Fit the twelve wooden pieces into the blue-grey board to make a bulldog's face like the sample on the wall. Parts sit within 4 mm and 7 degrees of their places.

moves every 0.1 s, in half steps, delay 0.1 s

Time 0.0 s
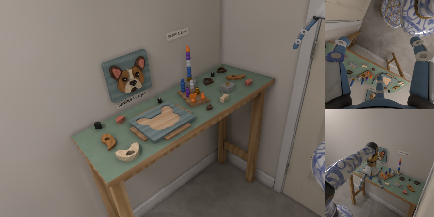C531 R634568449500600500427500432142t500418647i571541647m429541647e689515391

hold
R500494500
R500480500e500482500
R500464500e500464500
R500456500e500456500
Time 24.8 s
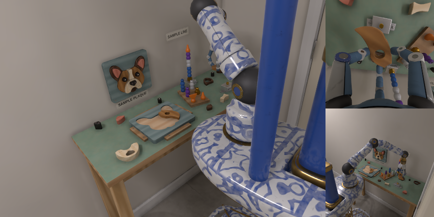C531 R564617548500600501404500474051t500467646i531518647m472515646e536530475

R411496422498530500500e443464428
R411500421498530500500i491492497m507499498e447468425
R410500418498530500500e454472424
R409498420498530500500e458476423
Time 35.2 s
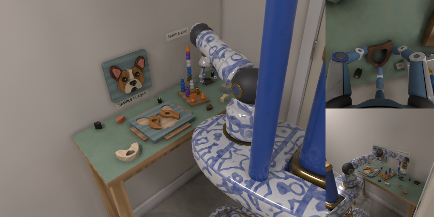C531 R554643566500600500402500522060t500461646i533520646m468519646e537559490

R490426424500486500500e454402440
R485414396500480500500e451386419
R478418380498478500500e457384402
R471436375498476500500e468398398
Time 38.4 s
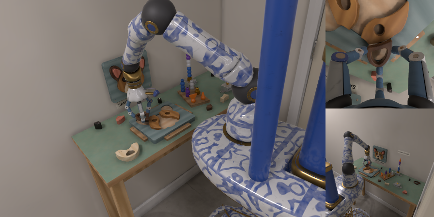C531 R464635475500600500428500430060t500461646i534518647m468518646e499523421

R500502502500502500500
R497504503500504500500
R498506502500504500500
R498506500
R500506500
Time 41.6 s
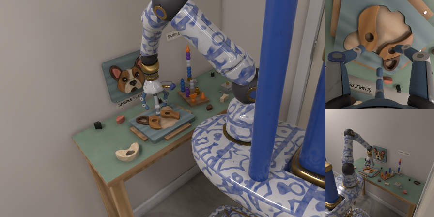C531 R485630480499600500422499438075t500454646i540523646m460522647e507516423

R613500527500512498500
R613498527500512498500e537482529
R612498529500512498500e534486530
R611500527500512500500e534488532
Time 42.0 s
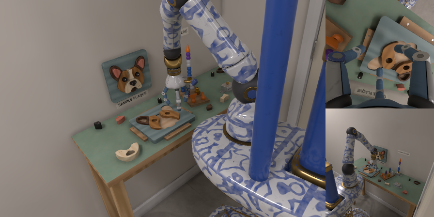C531 R509630486500600500416500445075t500454646i540523646m460522647e517510429

R613500527500512500500
R609502527500510498500
R601506527500510498500
R583514521500508498500
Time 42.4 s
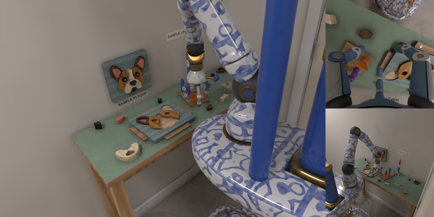C531 R533631491499600500412499452075t500454646i540523646m460522647e525507437

R562522514498506498500
R537524508498504498500
R517522506e491514521
R506514501
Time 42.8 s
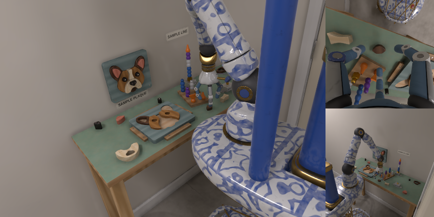C531 R544635494500600499410500456075t500454646i540523646m460522647e529509445

R500508500
hold
R500500500
hold
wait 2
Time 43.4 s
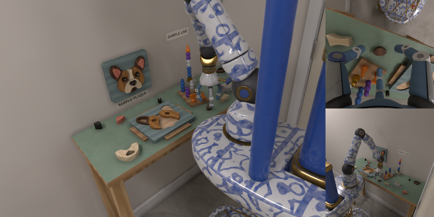C531 R545637494500600500410500456075t500454646i540523646m460522647e528511447

hold
R500502500t500505500i495498500m505498500
R500504500t500511500i490495500m510495500
R500508500t500512500i490494500m511494500
R500510500502498500500t500511500i490494500m510494500
R500514500t500503499i497498499m504498499
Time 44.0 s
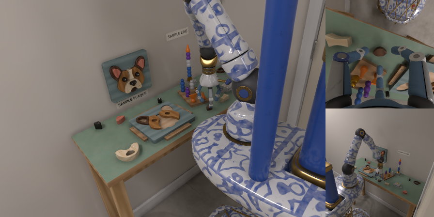C531 R545638494500600500410500456055t500465646i532518646m469518647e527511447

R500516498500498500500t500506499i492496498m508495498
R500516500t500502500i498499500m502499500
R500516500t500502500i498499500m503498500
R500514500t500499501i501501501m498501501
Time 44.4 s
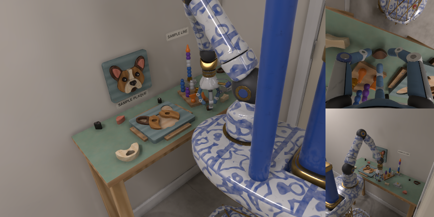C531 R545641494500600500411500454043t500470646i526515645m475514646e527512450

R500512498i500500501
R500510500
R500506500
hold
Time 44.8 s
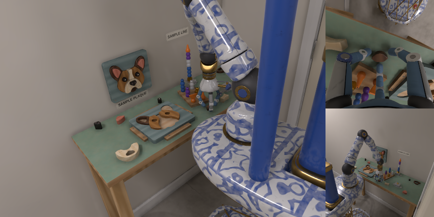C531 R545644494500600500411500454045t500469647i526515647m474515646e527514452

hold
hold
R500500500t500506500i495497500m505497500
Rt500511500i490494500m509495500
Rt500512500i490494500m510494500
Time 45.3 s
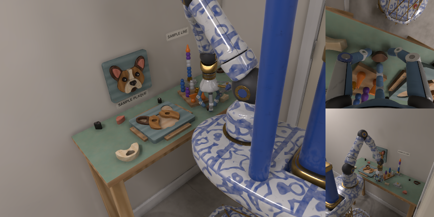C531 R545644494500600500411500454040t500472647i524514647m475514647e527514452

Rt500504500i498498500m503498500
Rt500504498i494497497m506497497
Rt500507496i491495495m509495495
R500496500t500507497m509495496
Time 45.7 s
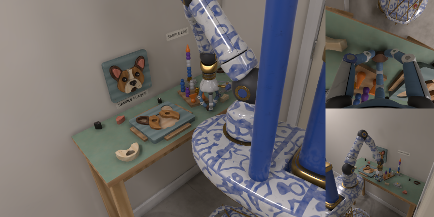C531 R545644494500600500411500454026t500480646i518510646m481511646e527514452

R498488500500504500500
R493472496500514500500i492496497
R488454491500528500500
R479446485500544500500e483480441
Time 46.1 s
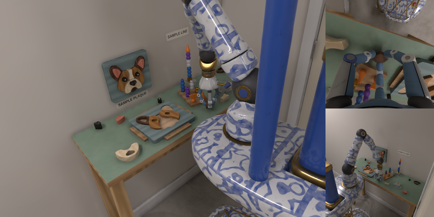C531 R544640493500600500408500461024t500480646i518510646m482511646e527512450

R471450481500560500500t500505498i493497497m507495497e475486437
R464466478500570500500i492496497m508495497e472494444
R463484475500576500500e465504455
R463496475498580500500e460512460
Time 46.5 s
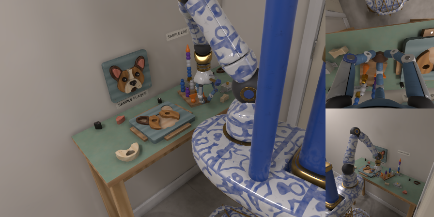C531 R537631489500600501400500505024t500480646i517510646m482510646e523509437

R463500475498580500500m509495496e459516462
R463500475500580500500e460518460
R462500477500580500500e458518458
R463500475500580500500e461522456
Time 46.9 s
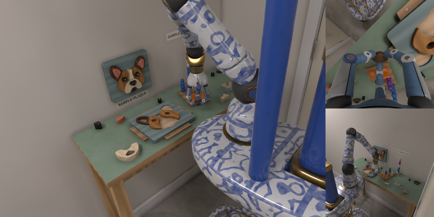C531 R529631484500600500420500560024t500480646i517510646m482510646e514512428

R463500475500580500500e461524454
R465500476500580500500e463526455
R463500475500580500500e465528453
R463500475500578500500e468528452
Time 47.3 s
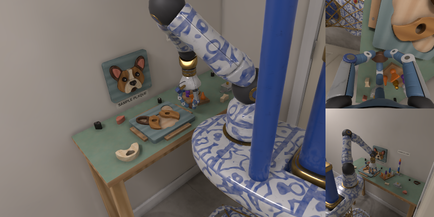C531 R521631479500600500468500595024t500480646i517510646m482510646e505517418

R463500475500580500500e470530452
R463502475502580500500e472532451
R463502475502580500500e475534449
R463500475500580502500e478534452
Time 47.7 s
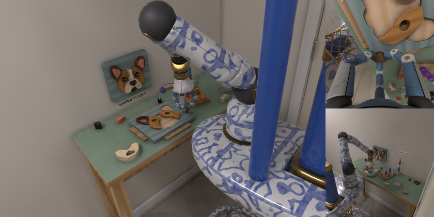C531 R512631473501600500526499597024t500480646i517510646m482510646e498524407

R463500475500580502500e481534455
R463500475500580500500e484534453
R463500475500580500500e485534456
R464502478502576500500e488532460
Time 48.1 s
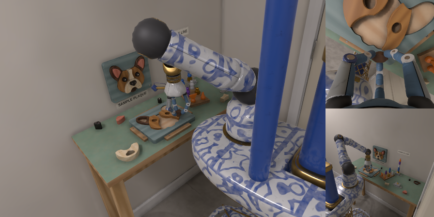C531 R504631468501600500575500566024t500480646i517510646m482510646e494531397

R468506478502572500500e491532467
R471514481500560502500e490530473
R478522487500544502500
R488524491500528500500
